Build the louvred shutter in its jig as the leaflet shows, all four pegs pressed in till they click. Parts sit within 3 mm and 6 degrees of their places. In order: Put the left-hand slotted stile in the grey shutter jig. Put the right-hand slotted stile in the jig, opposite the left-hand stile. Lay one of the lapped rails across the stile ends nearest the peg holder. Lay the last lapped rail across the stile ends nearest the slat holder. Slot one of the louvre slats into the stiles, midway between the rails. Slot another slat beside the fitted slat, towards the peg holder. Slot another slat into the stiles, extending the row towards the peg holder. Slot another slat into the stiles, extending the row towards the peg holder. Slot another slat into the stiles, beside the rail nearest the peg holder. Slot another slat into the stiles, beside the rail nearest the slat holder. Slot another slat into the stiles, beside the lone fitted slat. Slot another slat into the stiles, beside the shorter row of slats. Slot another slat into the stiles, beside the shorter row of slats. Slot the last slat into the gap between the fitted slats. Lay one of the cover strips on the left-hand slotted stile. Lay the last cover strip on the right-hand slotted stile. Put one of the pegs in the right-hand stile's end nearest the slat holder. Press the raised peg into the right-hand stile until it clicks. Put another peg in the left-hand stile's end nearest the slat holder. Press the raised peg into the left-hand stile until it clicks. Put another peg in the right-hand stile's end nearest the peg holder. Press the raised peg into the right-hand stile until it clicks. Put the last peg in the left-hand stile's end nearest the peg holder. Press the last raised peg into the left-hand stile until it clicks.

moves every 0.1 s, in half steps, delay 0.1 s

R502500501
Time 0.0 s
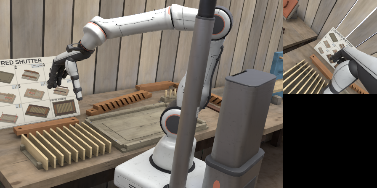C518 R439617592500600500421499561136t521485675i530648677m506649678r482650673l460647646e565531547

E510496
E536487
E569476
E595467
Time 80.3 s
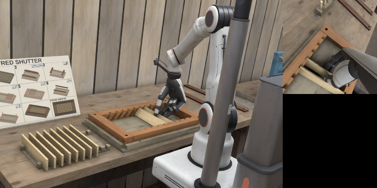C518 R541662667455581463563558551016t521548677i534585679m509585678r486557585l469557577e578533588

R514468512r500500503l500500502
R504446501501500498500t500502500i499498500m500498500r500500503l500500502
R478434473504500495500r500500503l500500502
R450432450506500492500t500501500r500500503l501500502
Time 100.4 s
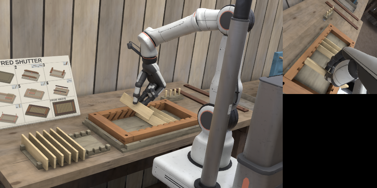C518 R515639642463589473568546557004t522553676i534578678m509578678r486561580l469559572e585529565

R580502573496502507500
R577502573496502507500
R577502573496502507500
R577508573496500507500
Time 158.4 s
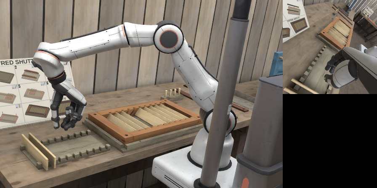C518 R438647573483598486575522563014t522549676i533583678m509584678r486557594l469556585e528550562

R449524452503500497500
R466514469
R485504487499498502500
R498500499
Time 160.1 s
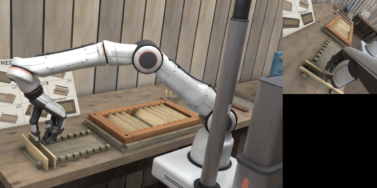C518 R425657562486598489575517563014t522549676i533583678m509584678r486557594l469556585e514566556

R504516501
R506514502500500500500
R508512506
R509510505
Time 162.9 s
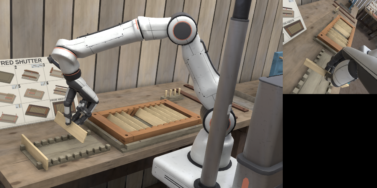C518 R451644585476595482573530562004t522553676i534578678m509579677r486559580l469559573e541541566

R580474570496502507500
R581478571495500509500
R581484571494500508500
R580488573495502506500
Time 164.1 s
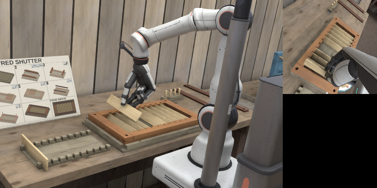C518 R502638632456584469565554554004t522553676i534578678m509579677r486560580l469559572e584529566

R577516570496500507500
R578522572496502507500
R574528568496502507500
R568532562496502505500
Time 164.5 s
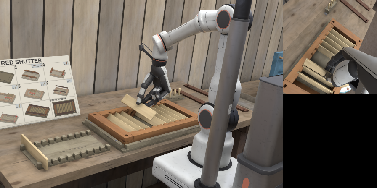C518 R519643648449579465560561551004t522553676i534578678m509579677r486560580l469559572e584529567

R552528550497502503500
R537522534500500503500
R520512520502500501500
hold
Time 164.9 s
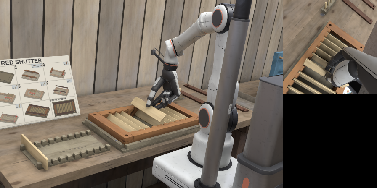C518 R529648657446576463558565550004t522553676i534578678m509579677r486560580l469559572e581530575

hold
R500498497t501508498i499494498r499501499
R500498497501502498500
R498500499503502497500
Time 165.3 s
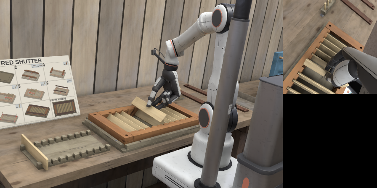C518 R529648658447576464558564550004t521553676i534577678m509579677r485561579l469559572e581530575

R498502499504504495500
R498502499504504495500
R498502499503504497500
R497504495
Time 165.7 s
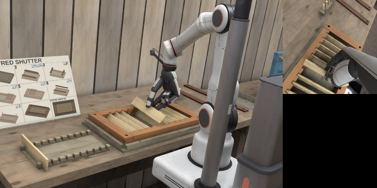C518 R529649658448579467561561550004t521553676i534577678m509579677r485561579l469559572e581530574

R494508492
R492512494
R494512492
R498510490
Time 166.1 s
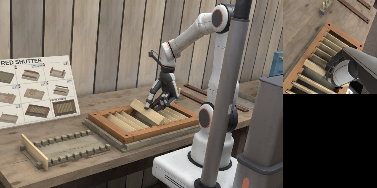C518 R527651656448579468562561549004t521553676i534577678m509578677r485561579l469559572e581530574

R500508487
R499506492
R497506495
R494510492
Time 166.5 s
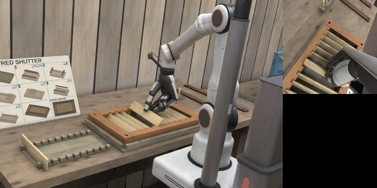C518 R527653655448579468562561549004t522553676i534577678m509578677r485561579l469559572e581530574

R492512491500500497500
R490510494501498490500
R487508494504496483500
R483510489511496475500
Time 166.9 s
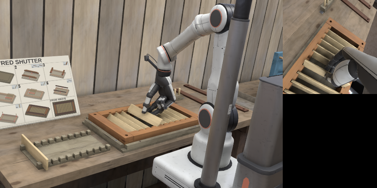C518 R525655654452582468565558550004t522553676i534577678m509578677r485561579l469559572e580530576

R482512487516496472500
R480516486519498471500
R482518484520500473500
R483518486517500480500
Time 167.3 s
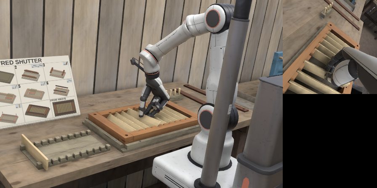C518 R521659651471593478573536557004t522553676i534577678m509579678r485561579l469559572e576530577

R488518490509500489500
R494512495504500495500
hold
hold
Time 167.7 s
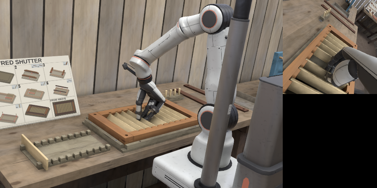C518 R519662650478596484576527559005t522552677i534578678m509579678r485561579l469559572e572531578

Rt500507498i499495498m500497499
Rt500502500i499498500m500499500
Rt500499500i500501500m500501500l500500501
Rt500499500i500501500m500501500l500500501
Rt500498499i500502499m500502499l501500500
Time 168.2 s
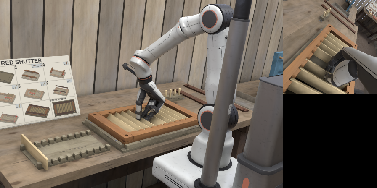C518 R519662650478596484576527559007t522551677i534579679m509580678r485561579l469559572e572531578

Rt500498500i500502500m500503500l501500500
Rt500497500i500504500m500504500
Rt500497500
Rt500499500i500504500r500499502l500499502
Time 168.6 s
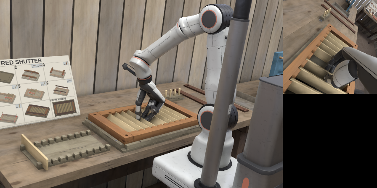C518 R519662650478596484576527559013t522548677i534581678m509583678r485561579l469559572e572531578

Rl500500504
R503496500t500501500r501497508l501497507
R506474502r500498505l501499505
R504452501i500499500r500498511l502497508
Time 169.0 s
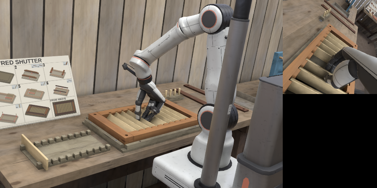C518 R519662650478596484576527559016t522547677i534585678m509585678r486559583l468558577e572531578

R483438480t500504499i499498499m500498499r500499507l501499505
R457436455t500502500i500498500m500499500r500500506l501499504
R438442443501498498500t500503499m500498499r500500501
R431452436500498497500t500505498i500497499m500497499r500501497l501501497
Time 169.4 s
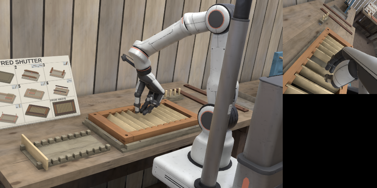C518 R515650646478596485576527559012t522550676i533584678m509584677r486557593l469556584e576530572

R428460434t500499500i499500500m500500501r500500501l501500500
R426468432498498499500i500501500m500501501
R424478428500498500500
R423486427500498500500l500500501
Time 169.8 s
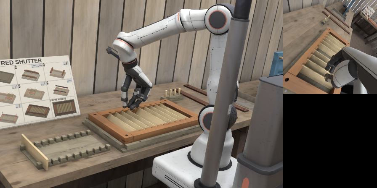C518 R500640631481597486576524560011t522551676i533583678m509583678r486557593l470556584e574530571

R421492426
R423498427498500499500
R424502428
R423502427499498502500
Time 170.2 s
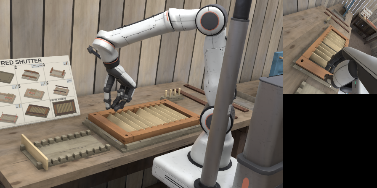C518 R483638615482598487576522561013t522550676i534584678m509583678r486557594l470555585e564532571

R423502427499498502500
R423504427498498499500
R423508427
R424512428499498502500
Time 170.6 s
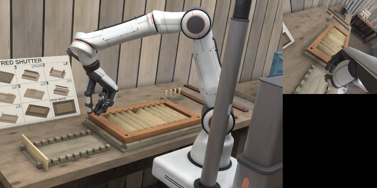C518 R465639599484598488576520562013t522550676i534584678m509583678r486557594l470555585e551536569

R424516428
R424518428499498502500
R426522430500498500500
R428526431
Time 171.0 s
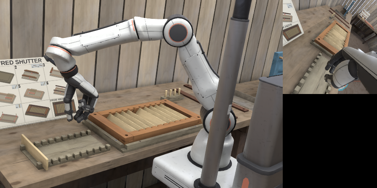C518 R448642584485598488576519562013t522550676i534584678m509583678r486557594l470555585e536544565

R426530430499500502500
R426532430500500500500
R429532432
R434530436499498502500
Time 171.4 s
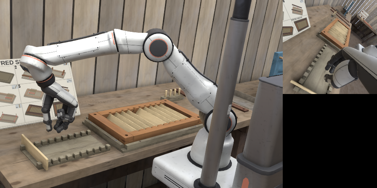C518 R432648568487599489576517562013t522550676i534584678m509583678r486557594l470555585e520559559

R451522453
R468514470
R484506484
hold
